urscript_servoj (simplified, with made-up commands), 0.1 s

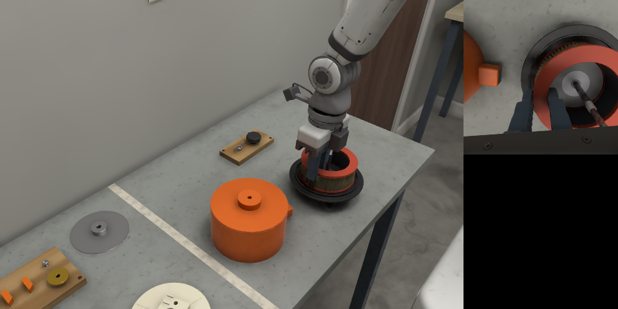R joints 1 27 131 1 21 -1, 448 -4 84, 1 0 -100, 0 -100 0, 18. Torso joints 589. Base. Camera 126 614 632, 53 -59 -60, -74 -68 1
servoj([0.0115, 0.4724, 2.2941, 0.0099, 0.3659, -0.0190])
rq_move(214)
set_torso([0.589])
set_base([0.000, 0.000, 0.0000])

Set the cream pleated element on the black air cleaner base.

servoj([0.0115, 0.4744, 2.2947, 0.0104, 0.3630, -0.0196])
rq_move(167)
